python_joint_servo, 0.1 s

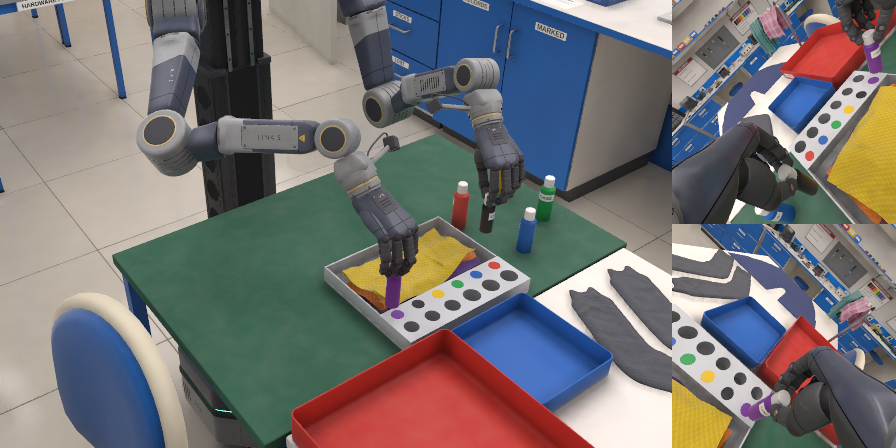R joints 28 62 -74 74 34 -61 37, 647 -110 153, 9 0 -100, 98 15 9, 13, tips 15 30 124, 21 58 126, 4 59 126, -13 52 122, -28 54 109. L joints 5 29 -3 90 15 -78 -17, 586 173 150, 9 -3 -100, -95 30 -9, 13, tips 15 -32 124, 21 -60 126, 4 -60 125, -13 -54 122, -28 -56 109. Torso joints 635. Base. Camera 1423 -799 958, -66 48 -57, 58 81 0
right.servo_j([0.489, 1.078, -1.296, 1.300, 0.591, -1.063, 0.648])
right.gripper.move(0.013)
right.move_thumb(0.015, 0.030, 0.124)
right.move_index(0.021, 0.058, 0.126)
right.move_middle(0.004, 0.059, 0.126)
right.move_ring(-0.013, 0.052, 0.122)
right.move_little(-0.028, 0.054, 0.109)
left.servo_j([0.080, 0.509, -0.045, 1.567, 0.255, -1.366, -0.300])
left.gripper.move(0.013)
left.move_thumb(0.015, -0.032, 0.124)
left.move_index(0.021, -0.060, 0.126)
left.move_middle(0.004, -0.060, 0.125)
left.move_ring(-0.013, -0.054, 0.122)
left.move_little(-0.028, -0.056, 0.109)
torso.move(0.635)
base.move(0.000, 0.000, 0.000)

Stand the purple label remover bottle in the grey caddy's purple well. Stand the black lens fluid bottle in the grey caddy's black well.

right.servo_j([0.423, 1.101, -1.278, 1.174, 0.613, -1.001, 0.619])
right.gripper.move(0.000)
right.move_thumb(0.016, 0.041, 0.121)
right.move_index(0.020, 0.050, 0.123)
right.move_middle(0.004, 0.056, 0.124)
right.move_little(-0.028, 0.055, 0.109)
left.servo_j([0.020, 0.542, -0.066, 1.513, 0.196, -1.322, -0.208])
left.gripper.move(0.000)
left.move_thumb(0.016, -0.042, 0.121)
left.move_index(0.021, -0.053, 0.124)
left.move_middle(0.004, -0.057, 0.124)
left.move_little(-0.028, -0.057, 0.109)
